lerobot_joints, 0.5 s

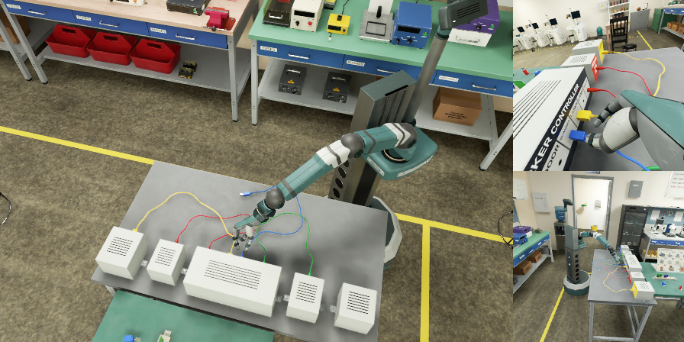R joints 89 63 50 22 75, 110 -832 925, 59 -45 -67, -76 -59 -27, 7, tips 15 31 125, 15 62 125, 6 44 74. Torso joints 581. Base. Camera 775 -1163 2369, -53 31 -79, 51 86 0
{"j1.pos": 89.1, "j2.pos": 62.8, "j3.pos": 49.8, "j4.pos": 21.5, "j5.pos": 74.8, "grip.pos": 8, "thumb_x.pos": 15.0, "thumb_y.pos": 30.6, "thumb_z.pos": 124.6, "index_x.pos": 15.3, "index_y.pos": 62.3, "index_z.pos": 125.1, "middle_x.pos": 6.3, "middle_y.pos": 43.8, "middle_z.pos": 74.4, "t1.pos": 580.7, "forward.pos": 0.0, "left.pos": 0.0, "turn_left.pos": 0.0}

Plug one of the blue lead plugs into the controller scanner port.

{"j1.pos": 88.5, "j2.pos": 64.7, "j3.pos": 48.3, "j4.pos": 21.0, "j5.pos": 74.7, "grip.pos": 8, "thumb_x.pos": 15.2, "thumb_y.pos": 31.3, "thumb_z.pos": 124.0, "index_x.pos": 15.5, "index_y.pos": 62.4, "index_z.pos": 124.9, "middle_x.pos": 6.3, "middle_y.pos": 43.7, "middle_z.pos": 74.6, "t1.pos": 580.7, "forward.pos": 0.0, "left.pos": 0.0, "turn_left.pos": 0.0}
